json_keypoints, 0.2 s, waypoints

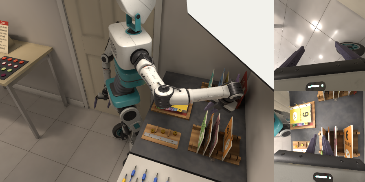R 317 -536 1037, 2 42 -91, 62 -72 -32, 22. L -181 327 393, -34 0 -94, 94 3 -34, 128. Base. Camera -289 -1131 1860, 23 71 -67, 95 -33 -2
{"right": {"points": [314.5, -586.5, 1145.5, 304.3, -520.8, 1043.4, 330.5, -551.4, 1029.9]}, "left": {"points": [-140.3, 326.5, 505.7, -111.7, 328.8, 367.7, -250.8, 324.9, 418.1]}, "base": [0.0, 0.0, 0.000]}

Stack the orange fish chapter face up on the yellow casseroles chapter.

{"right": {"points": [321.0, -582.6, 1149.2, 306.7, -533.0, 1038.8, 335.3, -563.0, 1029.7]}}
